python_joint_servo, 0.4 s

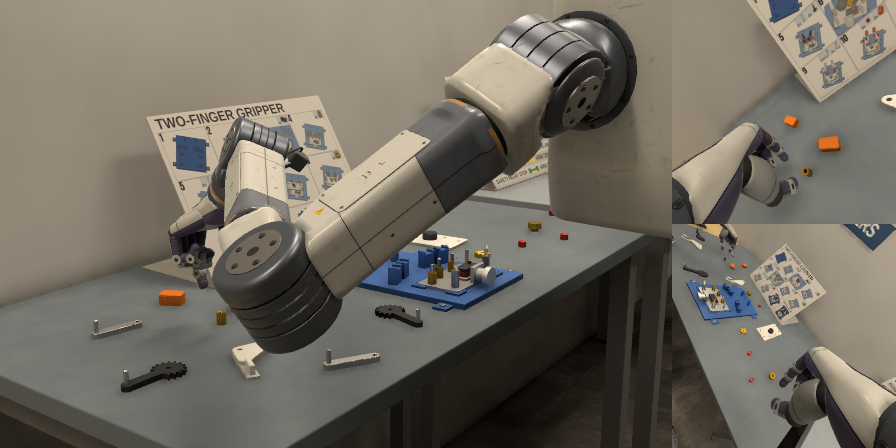R joints 100 113 -84 112 114 -75 -36, 342 -497 1036, 0 1 -100, 82 58 0, 8, tips 15 30 125, 15 64 126, 6 44 74, -10 40 66, -21 39 59. L joints 27 53 -29 117 35 -80 44, 534 297 865, 0 0 -100, -100 -9 0, 14, tips 15 -26 124, 15 -67 126, 7 -44 75, -10 -40 66, -21 -39 60. Torso joints 662. Base. Camera -412 1016 1233, 68 -69 -24, -72 -70 -2
right.servo_j([1.741, 1.972, -1.465, 1.955, 1.989, -1.309, -0.628])
right.gripper.move(0.008)
right.move_thumb(0.015, 0.030, 0.125)
right.move_index(0.015, 0.064, 0.126)
right.move_middle(0.006, 0.044, 0.074)
right.move_ring(-0.010, 0.040, 0.066)
right.move_little(-0.021, 0.039, 0.059)
left.servo_j([0.467, 0.920, -0.513, 2.034, 0.613, -1.391, 0.774])
left.gripper.move(0.014)
left.move_thumb(0.015, -0.026, 0.124)
left.move_index(0.015, -0.067, 0.126)
left.move_middle(0.007, -0.044, 0.075)
left.move_ring(-0.010, -0.040, 0.066)
left.move_little(-0.021, -0.039, 0.060)
torso.move(0.662)
base.move(0.000, 0.000, 0.000)

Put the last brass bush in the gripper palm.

right.servo_j([1.736, 1.971, -1.459, 1.948, 1.988, -1.314, -0.631])
right.gripper.move(0.009)
left.servo_j([0.445, 0.912, -0.522, 2.020, 0.585, -1.362, 0.780])
left.gripper.move(0.015)
left.move_thumb(0.015, -0.026, 0.125)
left.move_index(0.015, -0.067, 0.125)
